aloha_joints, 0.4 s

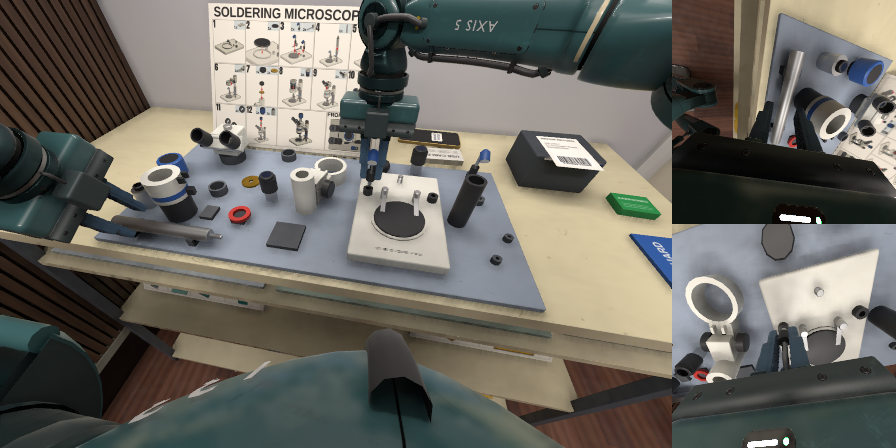R joints 112 4 -105 67 -61 89 -120, 495 18 925, -7 0 -100, -2 -100 0, 15. L joints 133 102 -107 142 -91 93 -50, 318 355 923, 42 0 -91, 91 -1 42, 30. Torso joints 255. Base. Head 10 46. Camera 109 14 1184, 68 12 -72, 17 -99 0
[2.319, 1.783, -1.861, 2.485, -1.597, 1.631, -0.872, 0.27, 1.948, 0.069, -1.832, 1.164, -1.068, 1.553, -2.096, 0.13, 0.255, 0.000, 0.000, 0.000, 0.173, 0.802]

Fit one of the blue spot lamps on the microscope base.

[2.319, 1.783, -1.861, 2.485, -1.597, 1.631, -0.872, 0.27, 1.946, 0.069, -1.833, 1.172, -1.069, 1.548, -2.090, 0.00, 0.255, 0.000, 0.000, 0.000, 0.171, 0.801]
